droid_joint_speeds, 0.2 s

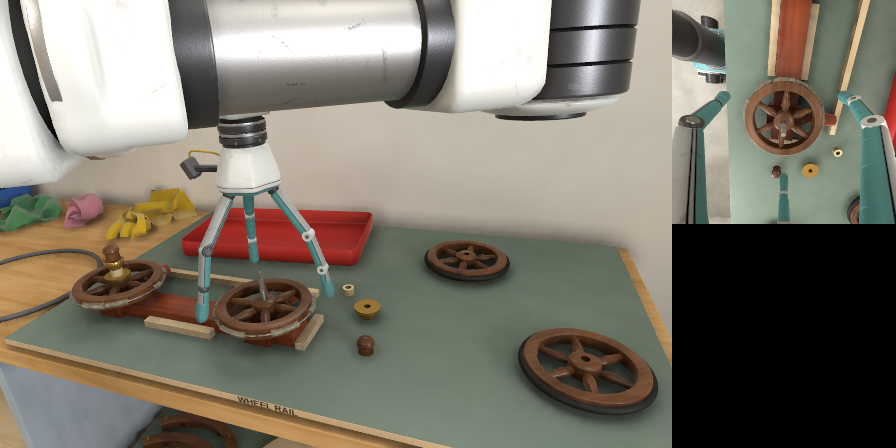R joints 91 56 -94 117 -92 87 -95, 412 -180 96, -1 0 -100, 92 -40 -1, 175, tips 0 -96 200, 84 48 200, -84 48 200. Torso joints 377. Base. Camera -73 -492 415, 86 34 -38, 35 -94 -6

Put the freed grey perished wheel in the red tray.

[-0.14, -0.02, -0.06, -0.02, -0.15, -0.12, 0.01, 0.00, 0.000, 0.000, 0.000, 0.000, 0.000, 0.000, 0.000, 0.000, 0.000, 0.000, 0.000, 0.000, 0.00]
